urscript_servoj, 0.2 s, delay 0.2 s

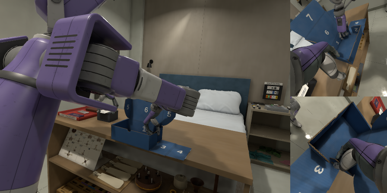R joints 97 29 -80 76 77 -71 -50, 577 -114 853, 18 -39 -90, -1 92 -40, 11, tips 17 32 124, 21 59 122, 5 55 118, -14 110 120. L joints 137 57 -120 121 79 -44 26, 467 146 960, -7 6 -100, -74 66 9, 63, tips 15 -9 124, 21 -87 125, 4 -89 125, -12 -85 122. Torso joints 427. Base. Camera -211 -473 1192, 86 48 -15, 49 -87 6
servoj([1.6885, 0.5091, -1.3880, 1.3328, 1.3432, -1.2393, -0.8789]) # right
rq_move(226) # right
set_thumb([0.017, 0.032, 0.124]) # right
set_index([0.021, 0.059, 0.122]) # right
set_middle([0.005, 0.055, 0.118]) # right
set_ring([-0.014, 0.110, 0.120]) # right
servoj([2.3854, 0.9938, -2.0907, 2.1035, 1.3868, -0.7732, 0.4533]) # left
rq_move(87) # left
set_thumb([0.015, -0.009, 0.124]) # left
set_index([0.021, -0.087, 0.125]) # left
set_middle([0.004, -0.089, 0.125]) # left
set_ring([-0.012, -0.085, 0.122]) # left
set_torso([0.427])
set_base([0.000, 0.000, 0.0000])

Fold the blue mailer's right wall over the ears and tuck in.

servoj([1.7171, 0.6488, -1.2677, 1.4801, 1.4358, -1.2847, -0.6486]) # right
rq_move(53) # right
set_thumb([0.015, -0.001, 0.125]) # right
set_index([0.021, 0.095, 0.125]) # right
set_middle([0.004, 0.093, 0.125]) # right
set_ring([-0.012, 0.107, 0.122]) # right
servoj([2.3237, 0.7097, -2.0424, 1.9007, 1.4611, -0.8001, 0.4853]) # left
rq_move(104) # left
set_index([0.021, -0.084, 0.125]) # left
set_middle([0.004, -0.084, 0.125]) # left
set_torso([0.425])
set_base([0.000, 0.000, 0.0001])
